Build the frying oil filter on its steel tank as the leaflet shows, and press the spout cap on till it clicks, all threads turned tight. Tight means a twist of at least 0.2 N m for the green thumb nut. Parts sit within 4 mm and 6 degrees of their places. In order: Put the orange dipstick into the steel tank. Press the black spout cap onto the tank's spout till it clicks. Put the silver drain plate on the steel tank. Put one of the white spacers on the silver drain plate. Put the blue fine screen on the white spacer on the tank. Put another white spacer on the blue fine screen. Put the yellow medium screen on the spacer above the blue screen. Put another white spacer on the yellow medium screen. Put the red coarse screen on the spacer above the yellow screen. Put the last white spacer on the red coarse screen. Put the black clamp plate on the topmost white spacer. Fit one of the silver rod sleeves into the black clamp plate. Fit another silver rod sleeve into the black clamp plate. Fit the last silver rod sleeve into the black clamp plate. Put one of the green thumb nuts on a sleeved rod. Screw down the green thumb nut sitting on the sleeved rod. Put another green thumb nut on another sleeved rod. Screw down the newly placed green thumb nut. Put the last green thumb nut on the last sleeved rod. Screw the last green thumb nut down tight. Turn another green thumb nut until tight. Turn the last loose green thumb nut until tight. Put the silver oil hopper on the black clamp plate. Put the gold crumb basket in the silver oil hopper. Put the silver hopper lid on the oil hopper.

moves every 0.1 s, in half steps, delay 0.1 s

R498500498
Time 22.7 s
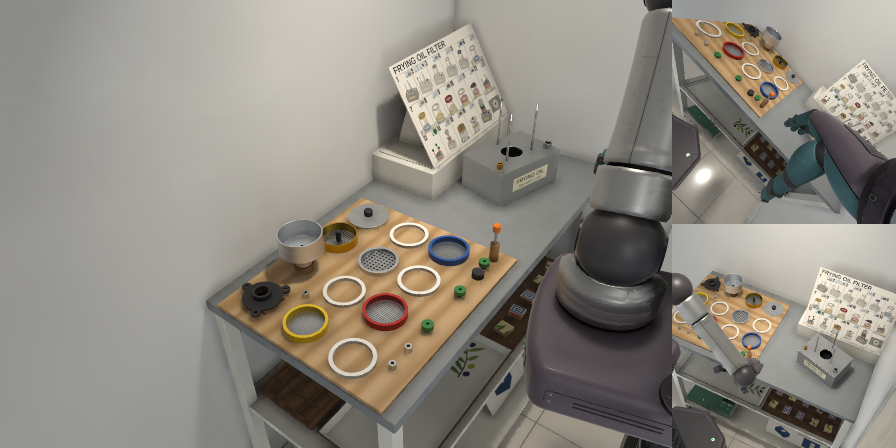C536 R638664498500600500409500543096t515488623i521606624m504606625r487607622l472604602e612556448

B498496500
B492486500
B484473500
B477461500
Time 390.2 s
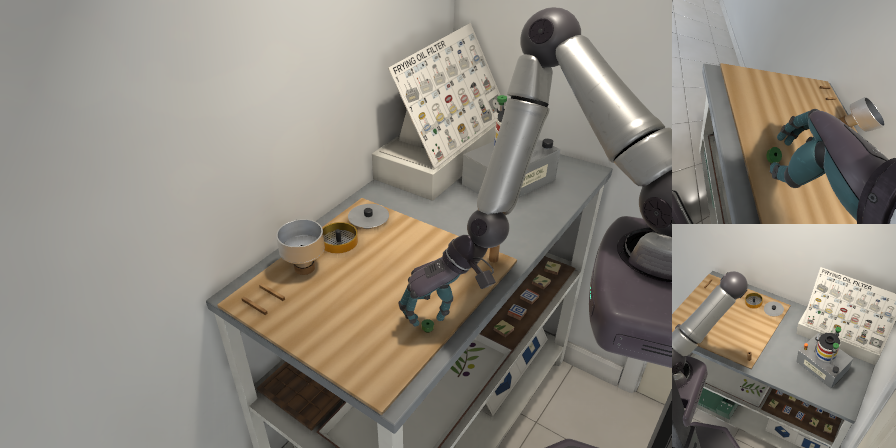C536 R530714459500600500400500496036t515521624i524573625m507573625r490540566l479539560e587586497

R502522500
R502516500
hold
hold
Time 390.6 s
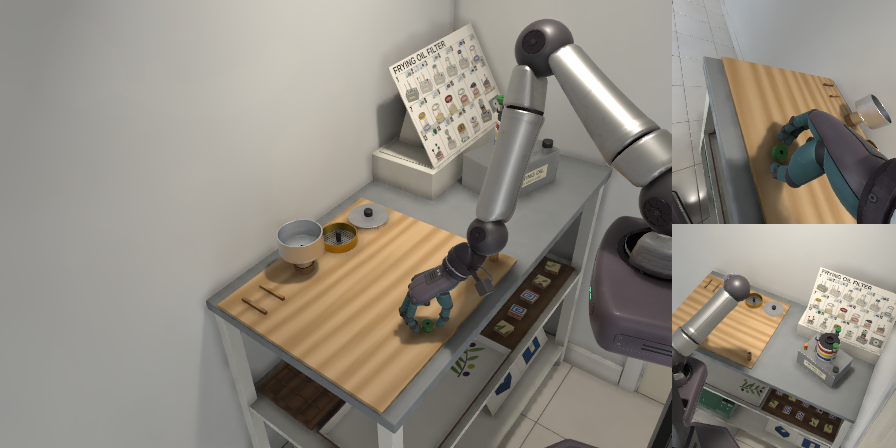C536 R530718459500600500400500496036t515521624i524573625m507573625r490540566l479539560e585592500

hold
Rt500505500i500495500m500495500
hold
Rt500505500i500495500m500495500
Rt500504500i500495500m500495500
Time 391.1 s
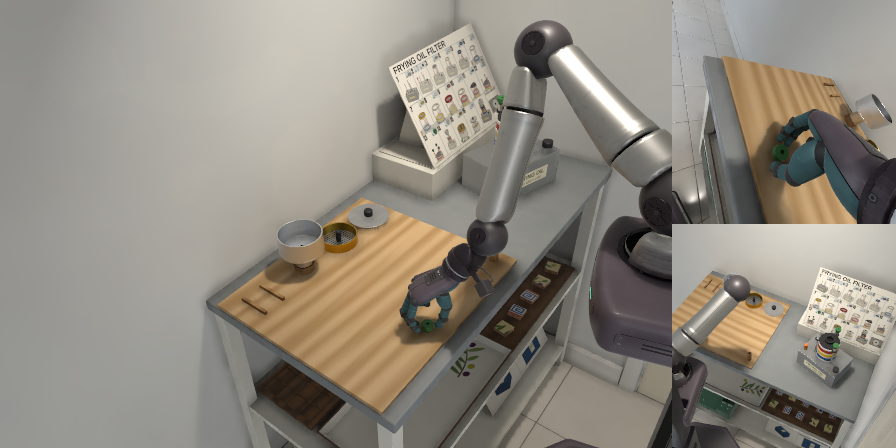C536 R530719459500600500400500496028t515525624i524568625m507568625r490540566l479539560e585592500

Rt500504500i500495500m500495500
Rt500504500i500494500m500495500
Rt500499500i500494500m500499500
Rt500504499i499498499m500498499
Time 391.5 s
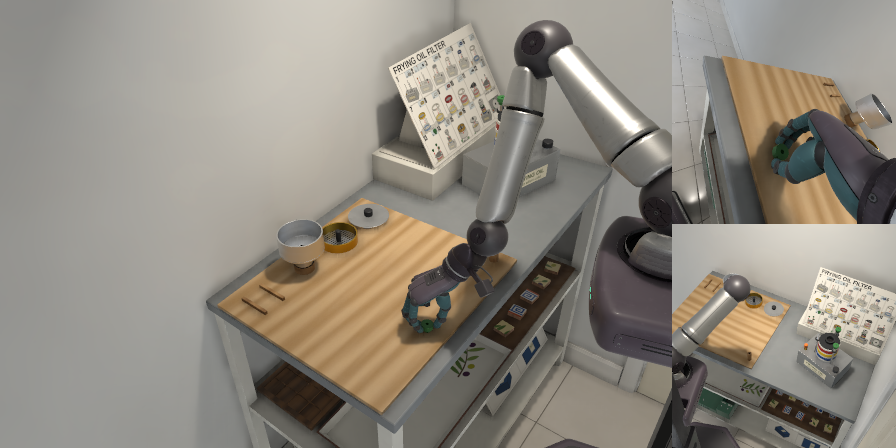C536 R530718459500600500400500496021t515527625i524563626m507564626r490540566l479539560e585592500

Rt501511497i499497498m499495498r500501498l500501498
Rt501515496i499496498m499494497r500500497l501500497
Rt501513497l501500497
R502494500i499494499m500494498r500500497l501500497
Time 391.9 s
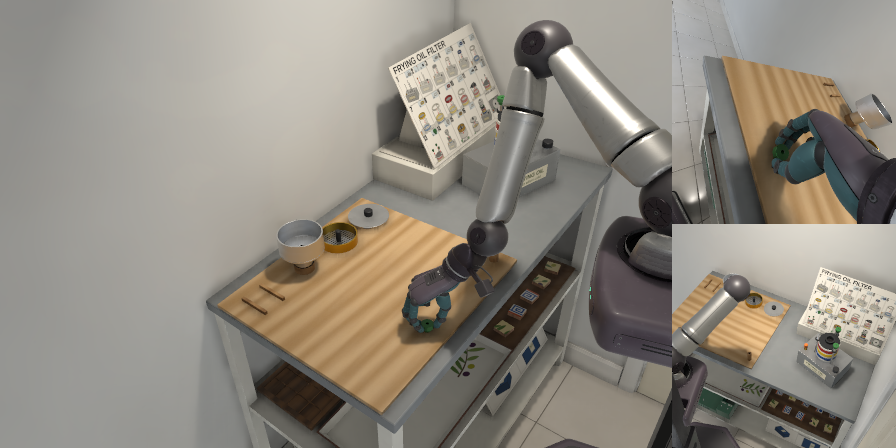C536 R530719459500600500400500496019t515529624i524562625m506564625r490540564l479539558e585592500

R502488500r500500497
R502482500r500500497l500500498
R500478498r499500497l500500498
R500470498
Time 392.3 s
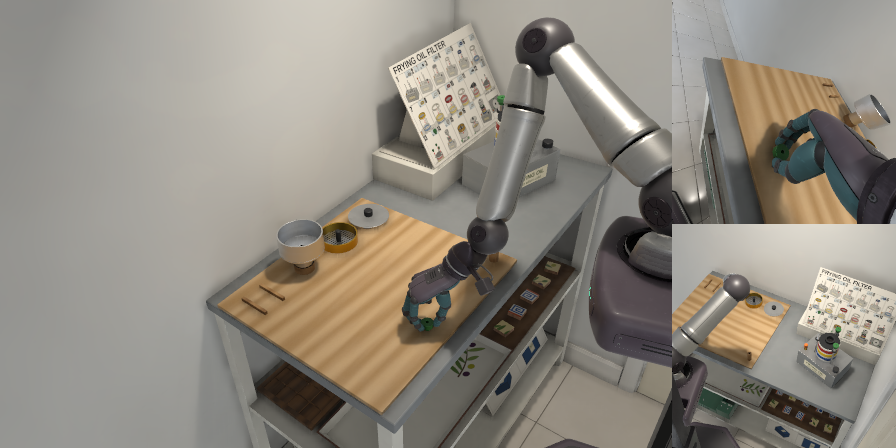C536 R530717459500600500400500496018t515529624i524562626m506564625r491540561l479539555e586590499

R500466498r500501497l500501498
R502474500
R504486500
Rr499501499l500501499
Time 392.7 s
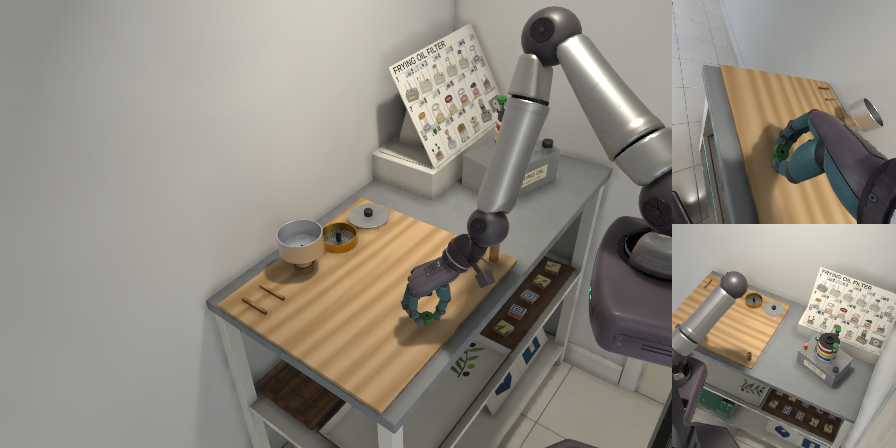C536 R530712459500600500400500496018t515529624i524562626m506564625r490541557l479540552e588584497

R502498500
hold
Rr500502499l500501499
R507486508
R514466525
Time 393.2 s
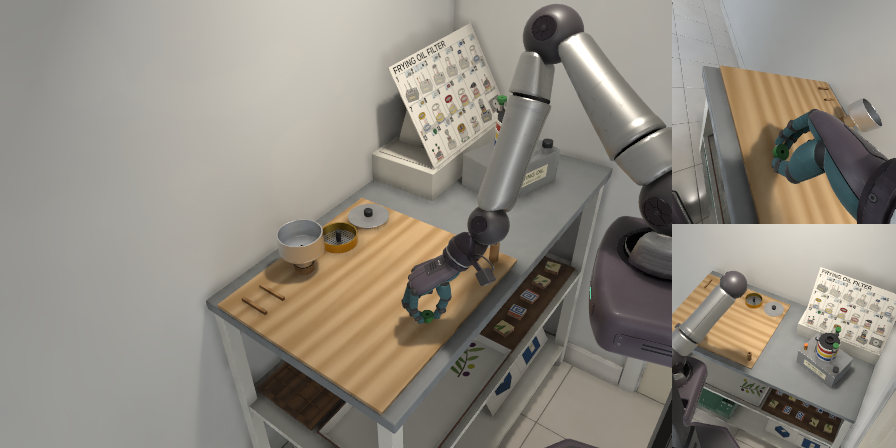C536 R530712459500600500400500496018t515529624i524562626m506564625r490542556l478542551e588584497

R528448548500504500500
R542438575500510500500
R553438592498518500500
R558442604500524500500
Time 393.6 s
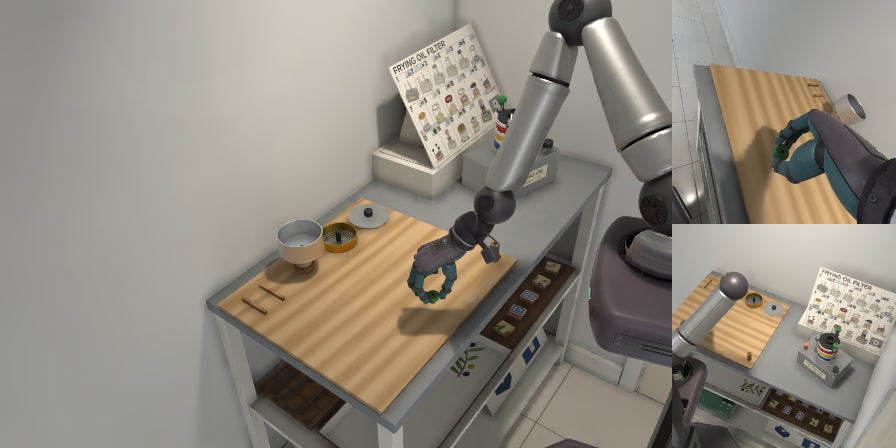C536 R535703468500600500400500499018t515529624i524562626m506564625r490543556l478542551e597577495

R560446606500530500500
R560448606500532500500
R558450606500534500500
R560450606500536500500
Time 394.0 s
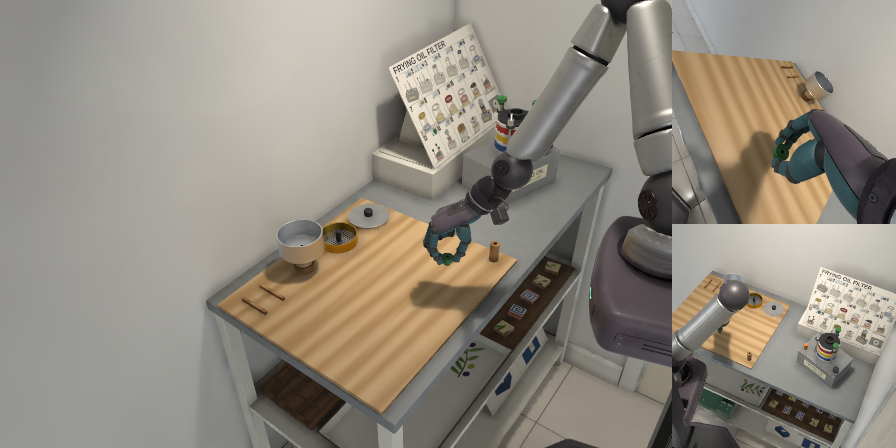C536 R545694486500600500401500516018t515529624i524562626m506564625r490543556l478542551e616568492

R560450606500536500500
R561448608500536500500
R559448608500534500500
R559448608500534500500
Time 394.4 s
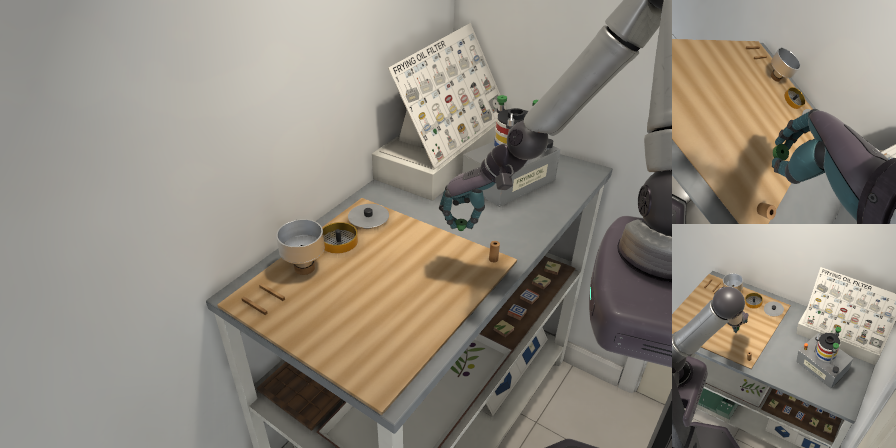C536 R555685505500600500407500537018t515529624i524562626m506564625r490543556l478542551e629562485

R558450606500534500500
R560448606500536500500
R560448606500536500500
R559448608500536500500
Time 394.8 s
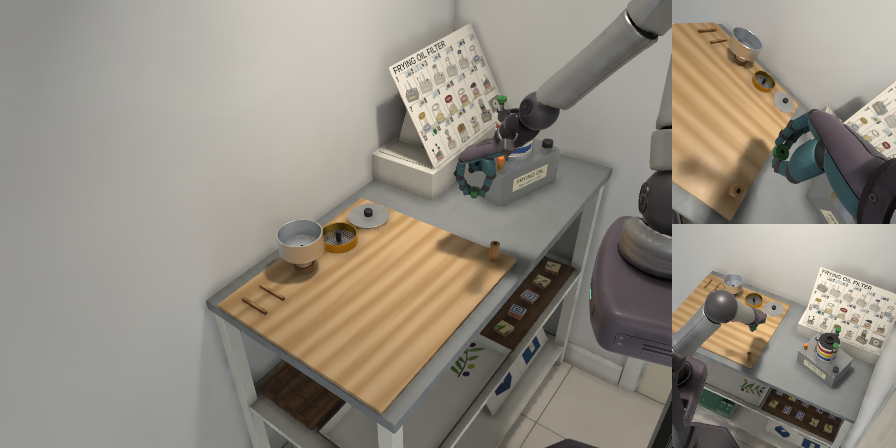C536 R565677524500600500417500556018t515529624i524562626m506564625r490543556l478542551e636558478

R558450606502534498500
R559448608502534498500e476484480
R558448606500534500500e471486486
R558448606500534500500e469490492
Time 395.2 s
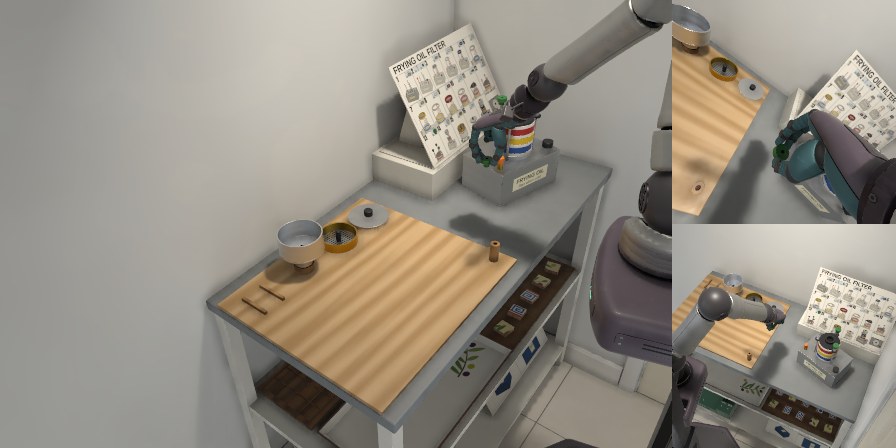C536 R577667545500600500432500573018t515529624i524562626m506564625r490543556l478542551e633554474

R558448606500536500500e468496500
R558448606502536500500
R558448606502534500500
R560450606502534498500
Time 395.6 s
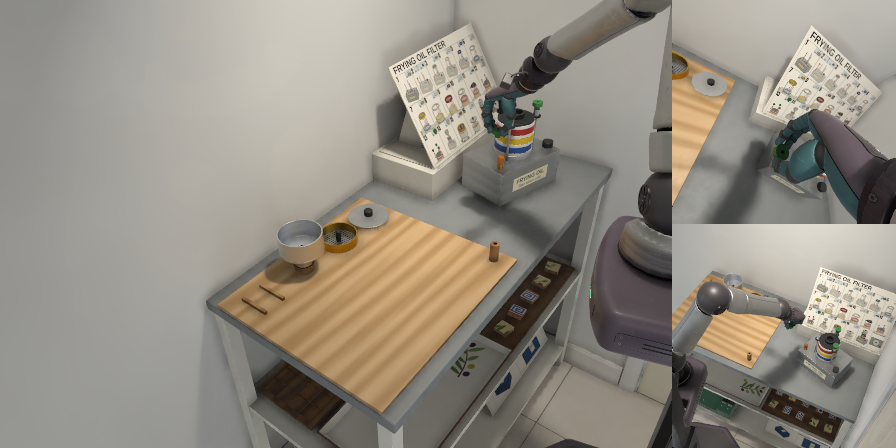C536 R587658563499600500449500586018t515529624i524562626m506564625r490543556l478542551e629554475

R561458608500530498500
R561470610500524498500
R554492596502518500500
R542518571
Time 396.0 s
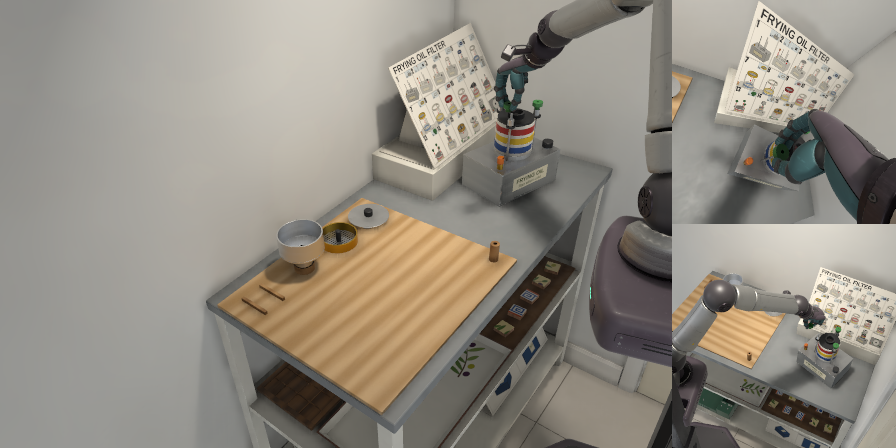C536 R596653580500600499462501592018t515529624i524562626m506564625r490543556l478542551e626557479

R525530540502506500500t500512497i499494498
Rt500511497
R504508504
hold
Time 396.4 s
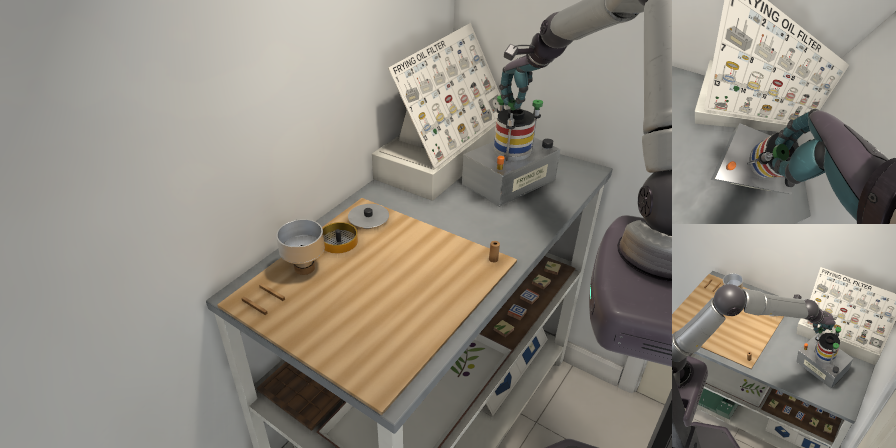C536 R600657588500600500465500594018t514529624i524562625m506564626r490543556l478542551e626562486

hold
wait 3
R500496494
hold
hold
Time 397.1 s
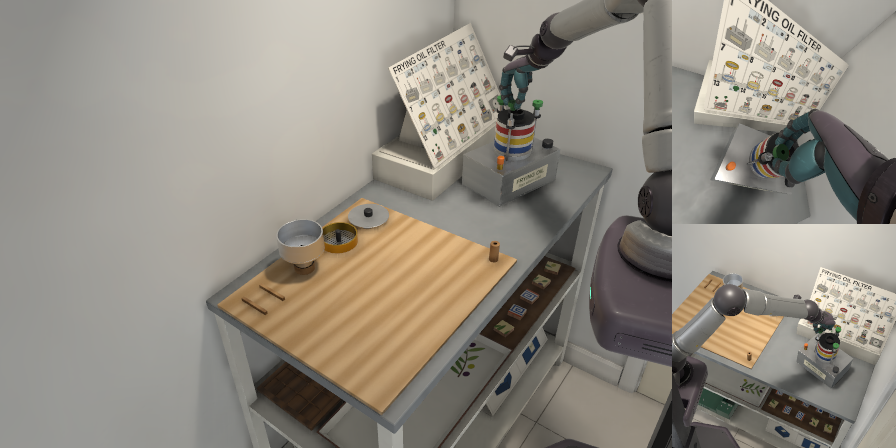C536 R600657588500600500465500594018t514529624i524562625m506564626r490543556l478542551e626562486

hold
hold
Rt502512497
hold
hold
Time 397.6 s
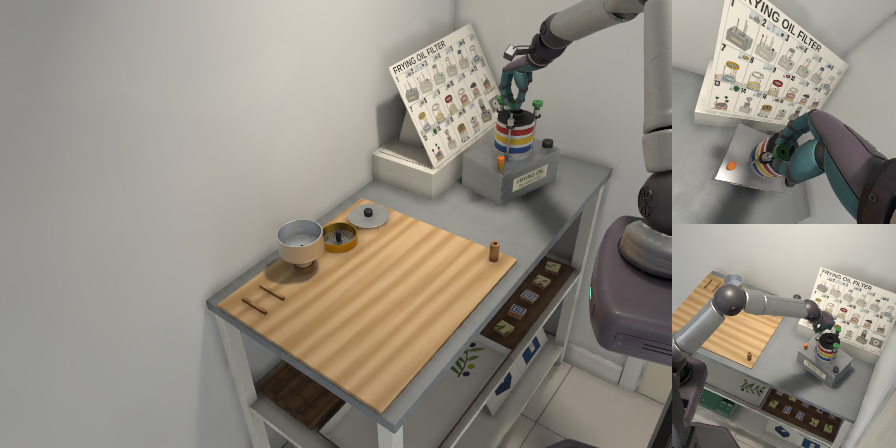C536 R600657587500600500465500594018t514529624i524562625m506564626r490543556l478542551e626562486

R500500498
R498502498
R498508498
R500512498
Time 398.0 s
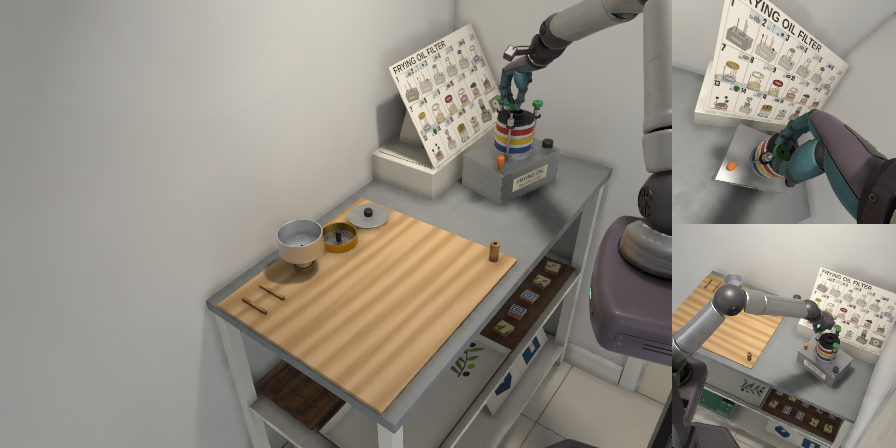C536 R600657587500600500465500594018t515529624i524562625m506564626r490543556l478542551e626562486

R502516498
R502514498
R500512498
R500508496
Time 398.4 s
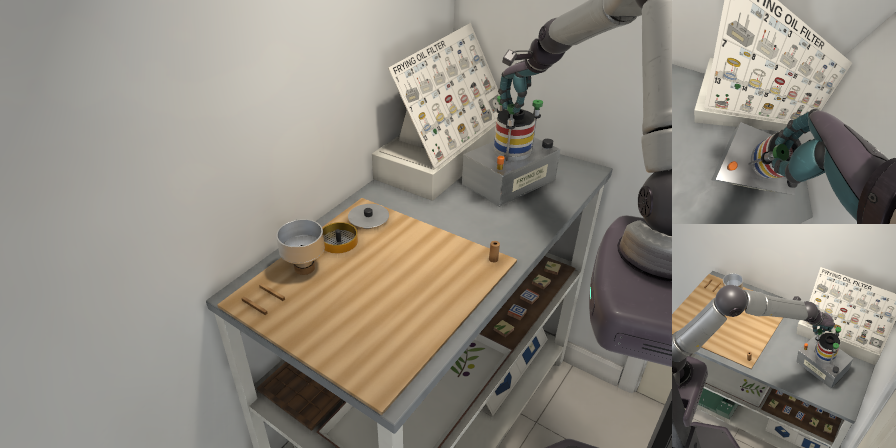C536 R600660588500600500465500594018t515529624i524562625m506564626r490543556l478542551e626563488

R500504496
hold
hold
R502502498
R502506498
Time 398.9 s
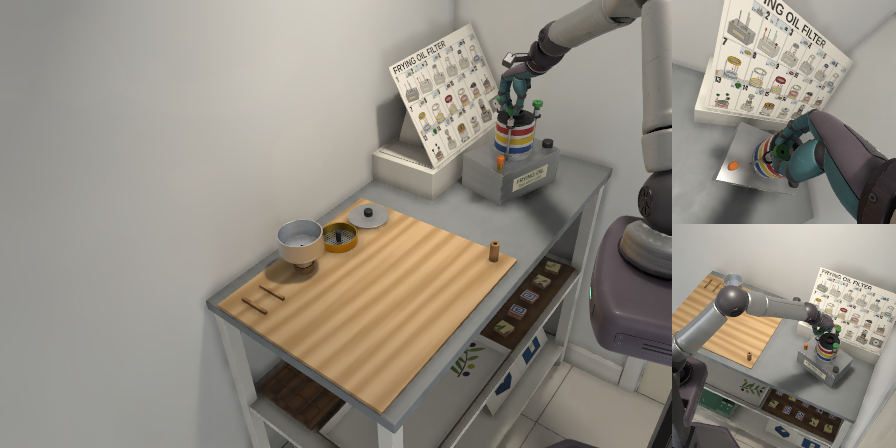C536 R600661588500600500465500594018t515529624i524562625m506564626r490543556l478542551e626564488

R502510498
R500510496
hold
R500502496
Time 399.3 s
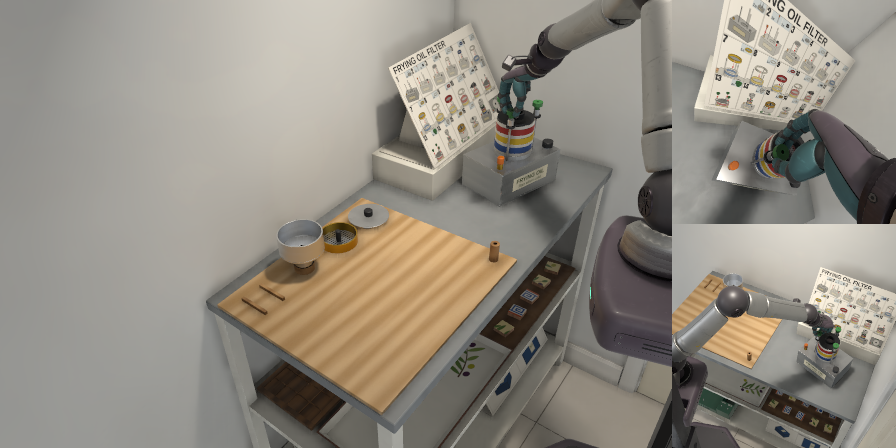C536 R600663588500600500465500594018t515529624i524562625m506564626r490543556l478542551e626564489

hold
hold
R502498498500506500500
R502498498500516500500
R502500496500540500500t503511497
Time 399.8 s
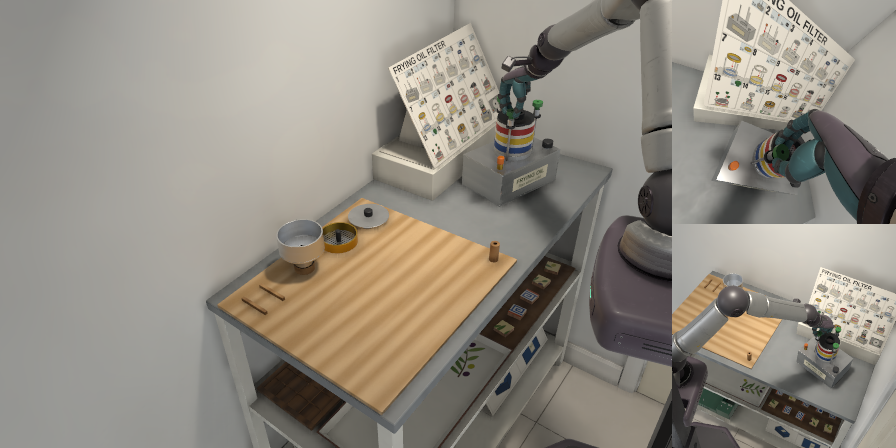C536 R600663588500600500467500594018t514529624i524562625m506564626r490543556l478542551e626565489

R504500496500566500500
R502500496500586500500
R502500496500598500500t502513496i499493497m500493497
R502498496500604498500t502514496i498491497m500492497
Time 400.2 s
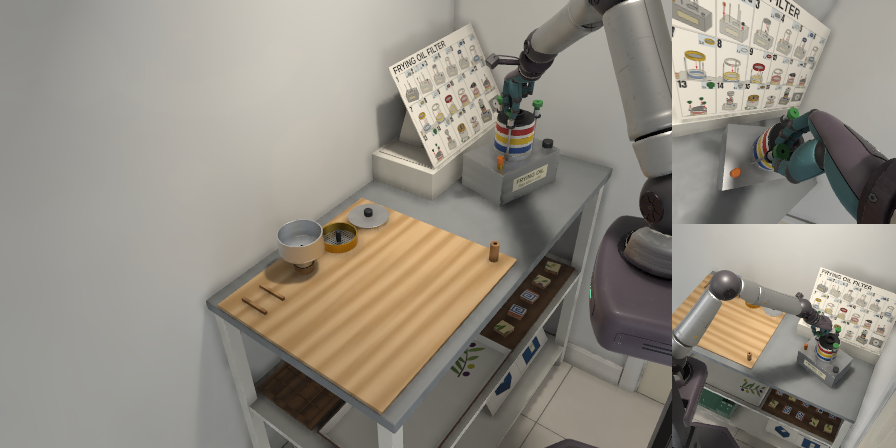C536 R600663588499600499512501599018t515530624i524562625m506564625r490543556l478542551e600565485

R504498496500612498500t502515496m500491497
R504496496500622496500
R502496496500632496500
R502496496500636496500
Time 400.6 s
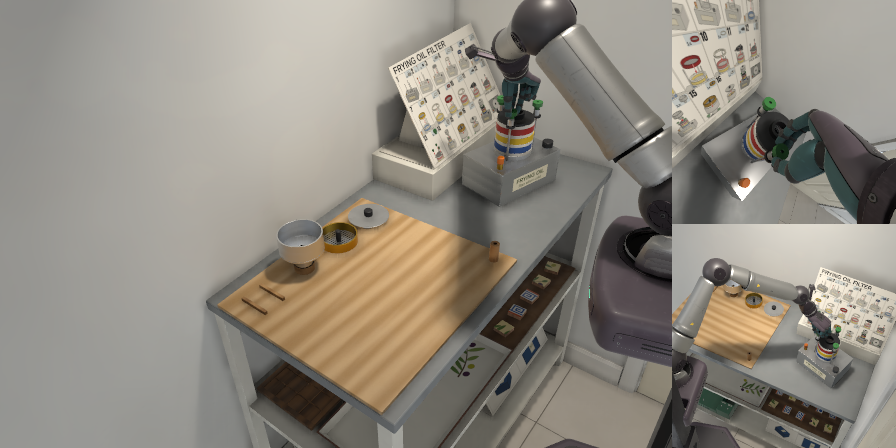C536 R600663588498600499566502575018t517530624i523563625m507563625r490543556l478542551e579575483

R502496496500634498500
R502498494500626498500
R502498494500612498500t500511497i499494498m499494498
R502498494500576498500t500503499i500498499m500498499
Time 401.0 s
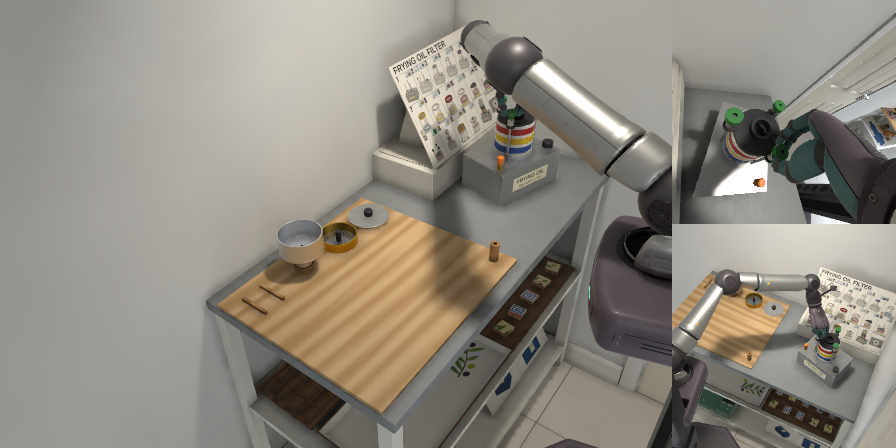C536 R600663588500600500600500506018t516529624i523562625m507563626r490543556l478542551e572596493

R501498492498530500500t500499500i500502500m500501500
R502496494498470502500t501497500i500504500m500504500
R500496494498424502500t501496500i500506500m500506500
R500498496500392500500t499496500i500506500r500499502l500499501
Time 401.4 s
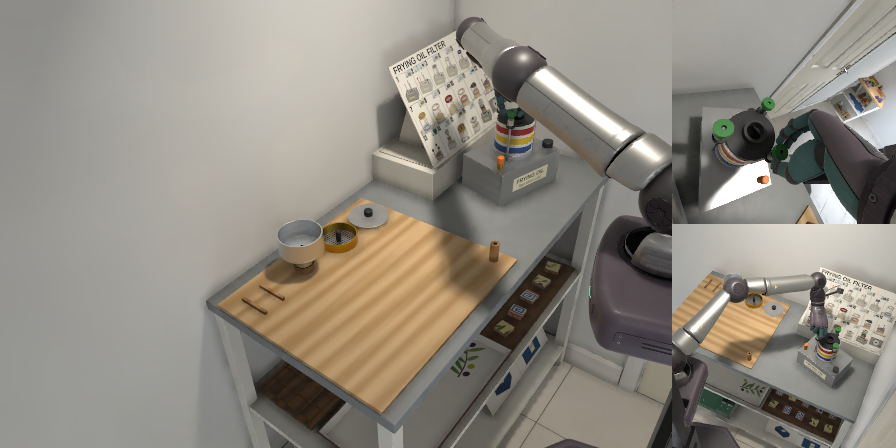C536 R600663588500600500600500494024t517526624i523565625m507566626r490543556l478542551e576602499

R502498496500376500500t499498500i500504500r500498506l501498505
R502498496502368500500i500501500r500499504l500498504
R502498496502366500500t499500500r500497504l501499506
R500500496502370500500r500498504
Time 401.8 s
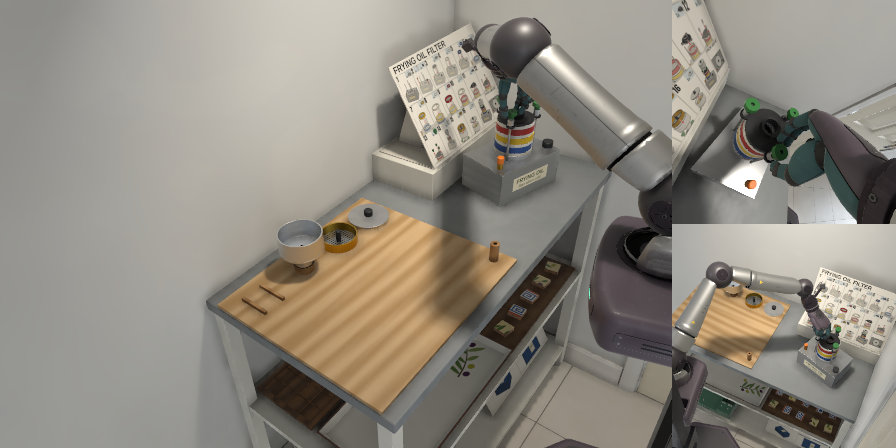C536 R600663588499600499579501561031t516523624i524570625m507570626r490541561l478540555e571585486

R500500496502376500500l501499504
R500498496504384500500l500500502
R500496498504392500500r500501502l500500501
R498492498504398502500
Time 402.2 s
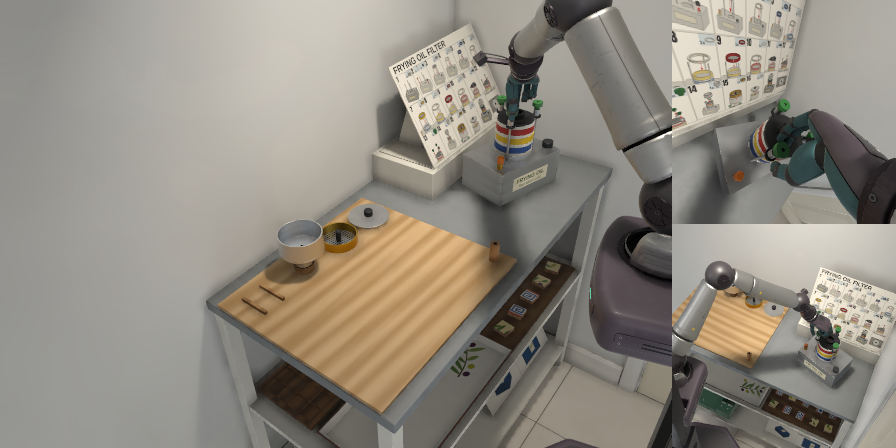C536 R601664587500600498512502599031t515523624i524570625m507570626r490540565l479539559e599565485

R498492498504400502500
R498490500504398502500
R500490500504394504500
R502488500502384504500
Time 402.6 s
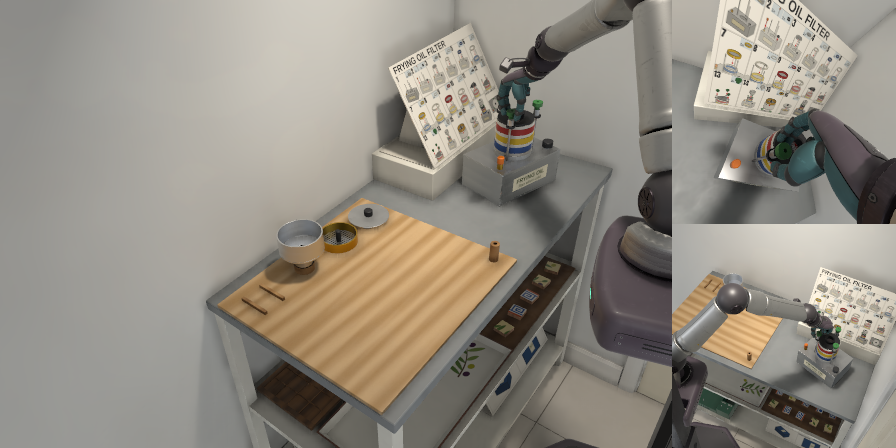C536 R600664587502600498453502588031t515523624i524570625m507570626r490540566l479539560e630567491

R502488500502376504500
R502490500502370504500
R502494500502368504500t500505500i500496500m500494500
R504496498500374504500
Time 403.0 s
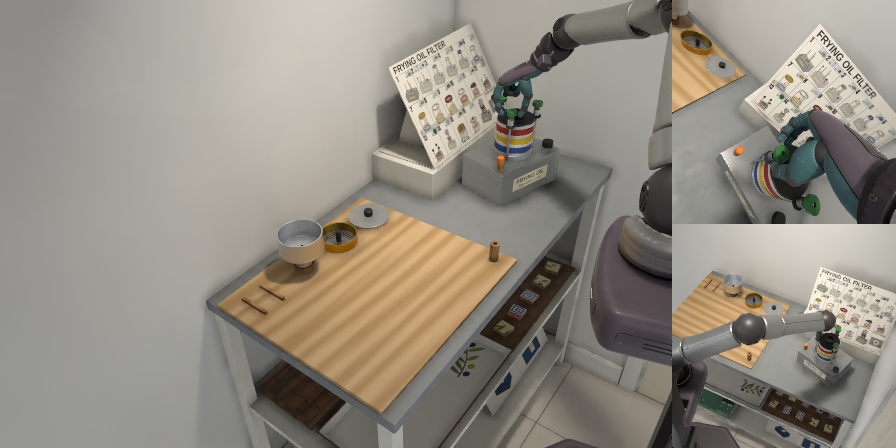C536 R600663587501600499409502542031t515524624i524569625m507570626r490540566l479539560e645578497

R504498498500382502500t500505500i500496500m500494500
R502500496500412502500t499500500i500496500m500495500
R500500496500452502500i500496500m500499499
R500500494500508500500t500504499i500500499m500498499
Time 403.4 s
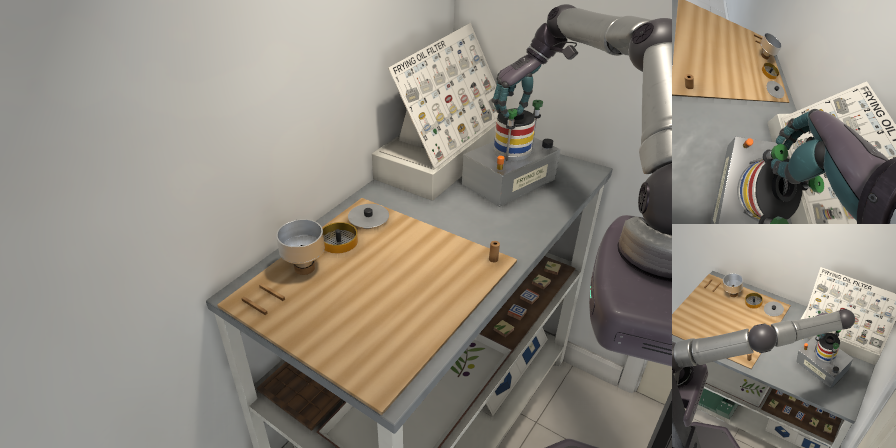C536 R600663588500600500402500481022t515526625i524564625m507562626r490540566l479539560e641598509

R502498496500558500500t501512497i500498499m499497498r500500499l500500499
R502496496500594500500t502518495i499496499m499494498r500500497l501500497
R500496496500616502500t503519494i499494498m499492497
R500498496500626502500t503517495i499493498r500500497l501501497
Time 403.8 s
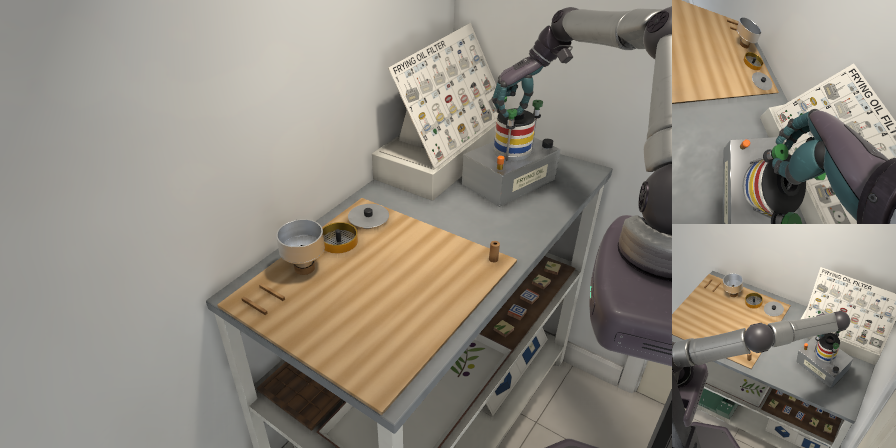C536 R600663588501600500401501514019t514529624i524563625m506562625r490540564l479539558e645592506

R500498496502632500500r500500497
R500498496502630500500l500500498
R500498494502622500500r500500497l500500498
R500500496502614500500
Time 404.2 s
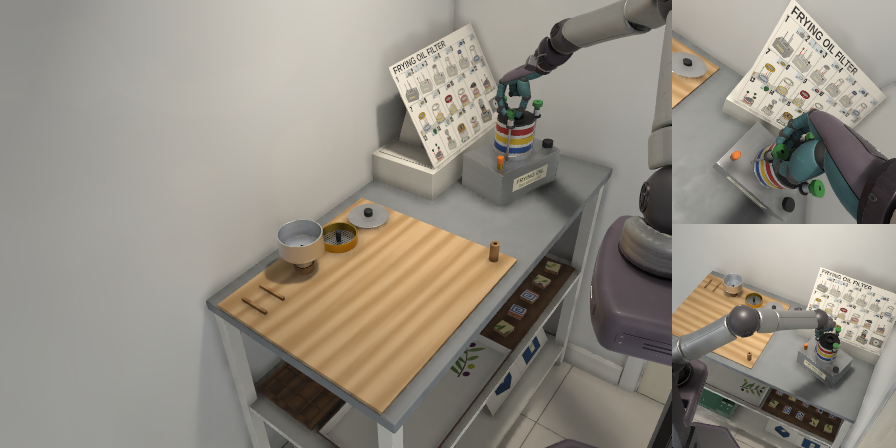C536 R600663588500600499445501584018t514530624i524563625m506562625r490540560l479540554e635569492

R500498496502606500500t504516495i499493498r500501497l500501498
R500498496502600500500
R500498496502598498500
R500498496502602498500t504515496i498492498r499501499l500501498
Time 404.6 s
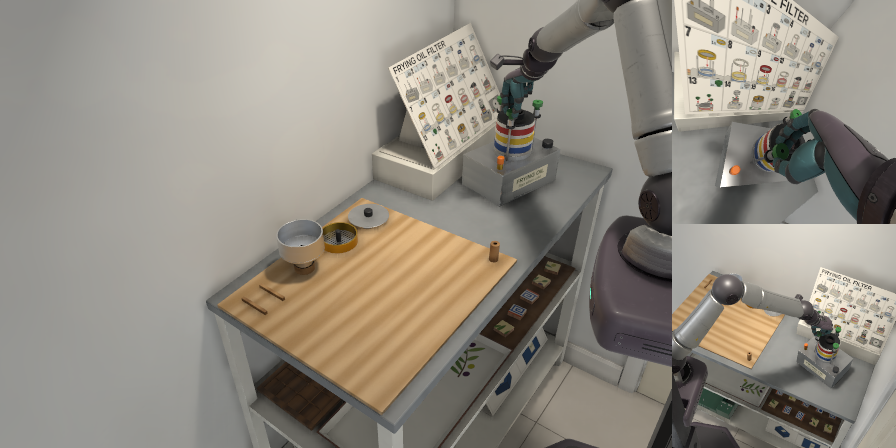C536 R600663588499600499503501600018t515530624i524564625m506562625r490541557l479541553e605564486

R500496496502608498500
R500496496502618498500
R500496498502624496500t502515496i499490497r500501499
R500496498500630496500
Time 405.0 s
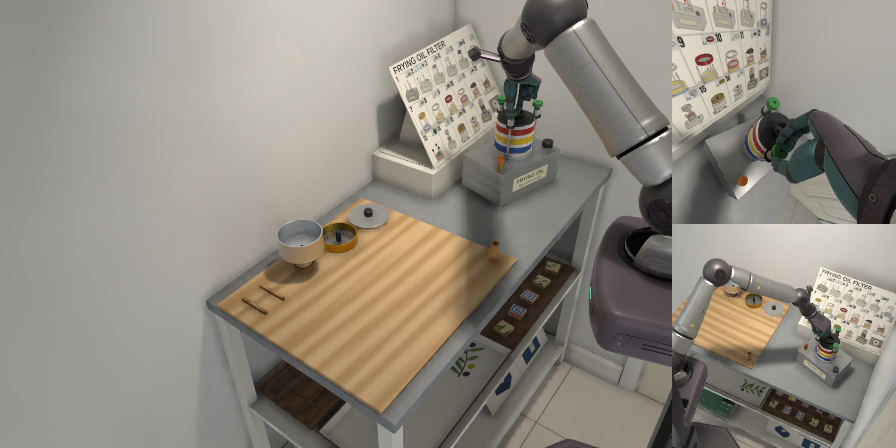C536 R601663588498600499565501576018t517530624i523564625m506562625r490542556l478542551e576577483

R500496498500632496500
R500496496500630498500
R500496496500626498500
R500498496500602498500t501508498i499496499m500497499
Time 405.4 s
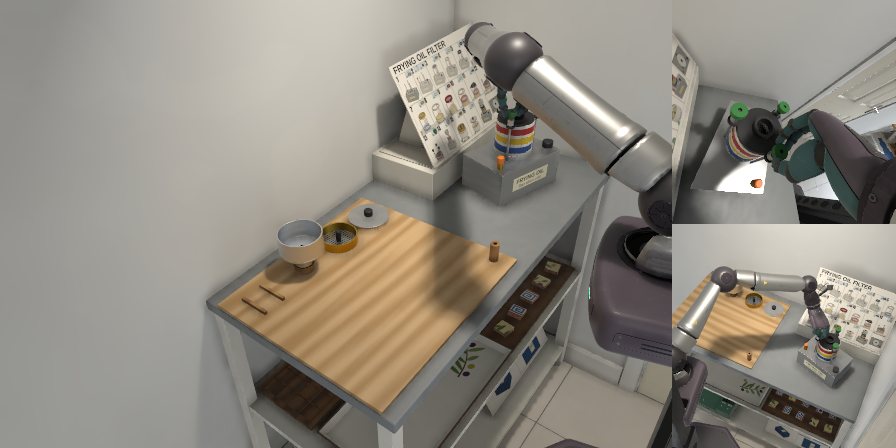C536 R600663588499600500600501509018t516529624i524563625m506562625r490542556l478542551e572597494

R500498496498562498500t501500500i499500500m500499500
R502496496498528500500t501498500i500502500m500502500
Rt501496500i500504500m500504500
R500498496t500496500i501505500m500505500
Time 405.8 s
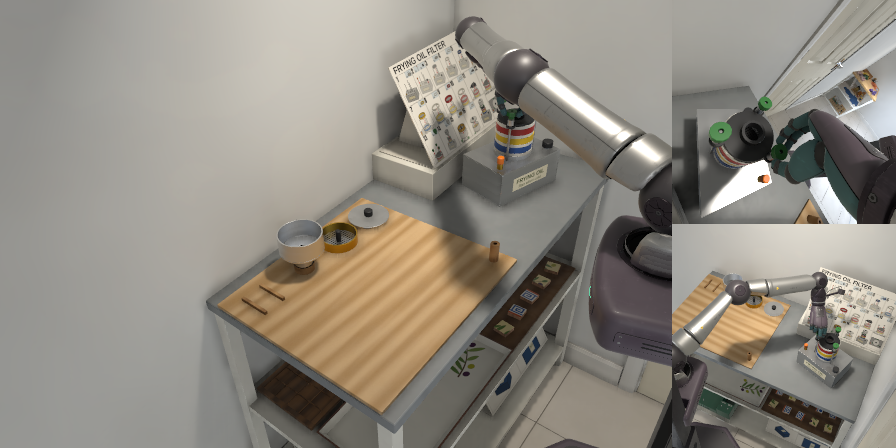C536 R600663588500600500598500482022t516527624i523565625m506563625r490542556l478542551e578605501

Rt500497500i500502500m500505500r500500501
Ri500501500r500498503l500499501
Ri500501500m500502500r500498506l501498505
R502498498502494500500t499500500r500499504l500498504
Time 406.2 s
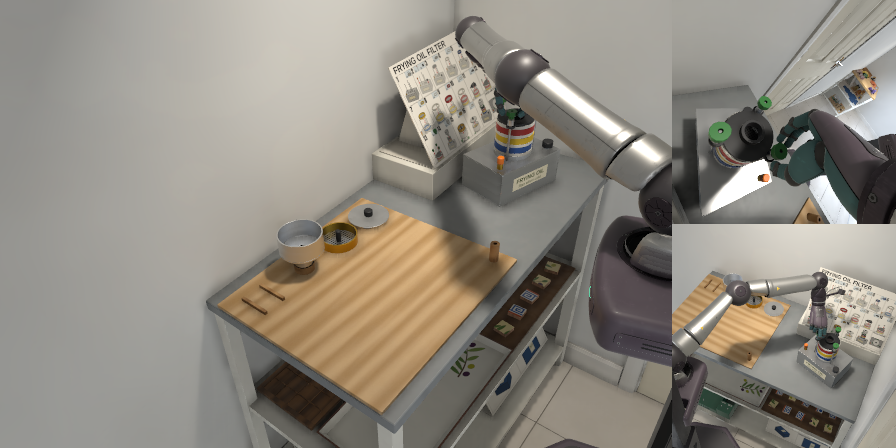C536 R600663587500600500598500481030t516524624i524569625m506569625r490540559l478541553e578605502

R502498498502462500500r500500503l500500504
R502496498500424500500m501501500r500500502l500499504
R500496494500394500500r500500502l501499504
R500496494500378500500r500500502
